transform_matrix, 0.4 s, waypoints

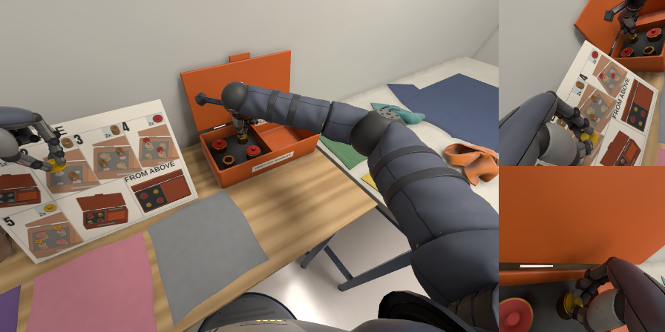R 654 -59 938, 0 0 -100, 94 -33 0, 5, tips 16 36 123, 24 57 124, 7 56 125, -10 43 56, -22 42 51. L 418 324 1113, 0 0 -100, -94 34 0, 5, tips 15 -35 124, 24 -53 126, 6 -56 124, -10 -43 56, -22 -42 50. Base. Head -8 50. Camera 127 -10 1386, 64 -9 -77, -14 -99 0
right matrix: 0.333 0.943 0.003 0.654 0.943 -0.333 -0.002 -0.059 -0.001 0.003 -1.000 0.938; gripper: 0.005; thumb: 0.016 0.036 0.123; index: 0.024 0.057 0.124; middle: 0.007 0.056 0.125; ring: -0.010 0.043 0.056; little: -0.022 0.042 0.051
left matrix: -0.339 -0.941 -0.002 0.418 -0.941 0.339 0.001 0.324 0.000 0.002 -1.000 1.113; gripper: 0.005; thumb: 0.015 -0.035 0.124; index: 0.024 -0.053 0.126; middle: 0.006 -0.056 0.124; ring: -0.010 -0.043 0.056; little: -0.022 -0.042 0.050
base: 0.000 0.000 0.000
head: -0.139 0.874

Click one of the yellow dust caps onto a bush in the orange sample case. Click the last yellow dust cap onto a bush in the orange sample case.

right matrix: 0.334 0.943 0.004 0.654 0.943 -0.334 -0.002 -0.059 0.000 0.004 -1.000 0.941; gripper: 0.000; thumb: 0.016 0.049 0.118; index: 0.022 0.052 0.123; middle: 0.006 0.047 0.120; little: -0.021 0.042 0.051
left matrix: -0.339 -0.941 -0.002 0.418 -0.941 0.339 0.001 0.324 0.000 0.002 -1.000 1.112; gripper: 0.000; thumb: 0.015 -0.045 0.121; index: 0.023 -0.048 0.124; middle: 0.005 -0.050 0.121; ring: -0.010 -0.042 0.056; little: -0.021 -0.041 0.051
